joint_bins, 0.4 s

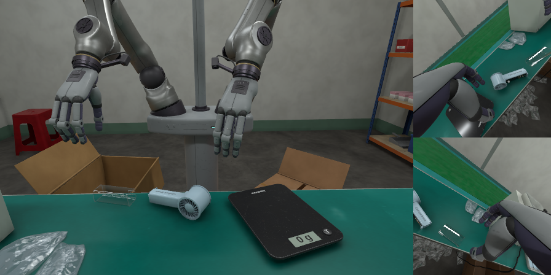R joints -3 26 118 -91 22 86, 572 -239 907, -4 0 -100, 99 -11 -3, 64, tips 17 11 137, 26 92 138, 5 92 138, -16 93 134. L joints -15 36 109 -52 14 45, 573 96 882, -13 -9 -99, -96 27 10, 68, tips 17 -13 138, 27 -96 139, 6 -99 138, -16 -100 134. Camera 1117 69 1090, -94 -4 -35, -3 100 -2

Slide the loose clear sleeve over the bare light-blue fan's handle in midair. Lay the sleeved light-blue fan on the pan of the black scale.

137 160 128 52 138 209 153 128 128 128 128 128 128 128 128 128 128 128 128 121 168 76 196 134 54 190 128 128 128 128 128 128 128 128 128 128 128 128
